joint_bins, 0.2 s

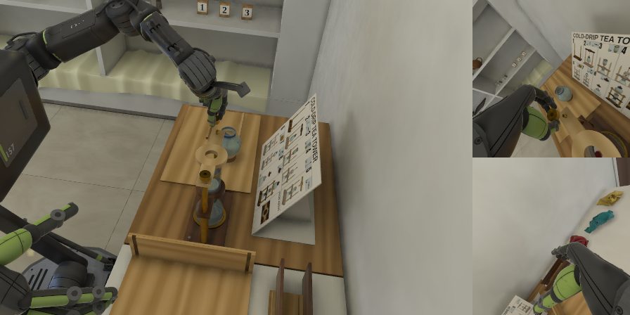R joints 61 102 -25 113 -85 58 -68, 443 -418 1305, 70 65 -29, 57 -75 -33, 96, tips 15 -12 123, 21 106 124, 4 106 125, -13 107 122, -28 104 102. L joints 118 10 -115 69 94 -106 122, 556 132 1106, -5 0 -100, -28 -96 1, 20, tips 16 -31 124, 24 -67 125, 6 -66 125, -10 -43 56, -22 -42 51. Torso joints 428. Base. Camera 607 -656 1699, 2 73 -68, 100 4 7

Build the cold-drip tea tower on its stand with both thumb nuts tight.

128 128 128 128 128 128 128 255 128 128 128 128 128 128 128 128 128 128 128 128 128 128 128 125 122 129 119 128 126 127 13 128 128 128 128 128 128 128 128 128 128 128 128 128 128 128 128 128 128 128
